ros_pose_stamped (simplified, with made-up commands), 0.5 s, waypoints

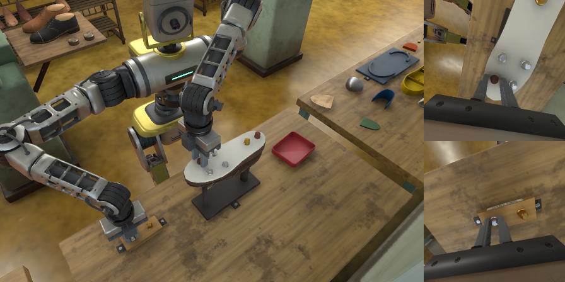R 381 -343 34, 0 0 -100, -1 100 0, 16. L 377 -102 223, 0 0 -100, 99 16 0, 26. Base. Camera 820 -358 862, -56 37 -74, 55 83 1
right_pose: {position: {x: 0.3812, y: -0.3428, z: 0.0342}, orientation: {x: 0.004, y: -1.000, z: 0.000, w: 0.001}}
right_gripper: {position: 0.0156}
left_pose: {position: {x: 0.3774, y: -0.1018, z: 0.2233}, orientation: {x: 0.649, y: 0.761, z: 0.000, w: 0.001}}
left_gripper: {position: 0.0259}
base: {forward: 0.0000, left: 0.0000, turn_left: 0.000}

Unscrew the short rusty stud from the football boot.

right_pose: {position: {x: 0.3809, y: -0.3430, z: 0.0343}, orientation: {x: 0.004, y: -1.000, z: 0.000, w: 0.001}}
right_gripper: {position: 0.0000}
left_pose: {position: {x: 0.3770, y: -0.1015, z: 0.2226}, orientation: {x: 0.912, y: 0.410, z: -0.001, w: 0.000}}
base: {forward: -0.0003, left: 0.0000, turn_left: 0.000}
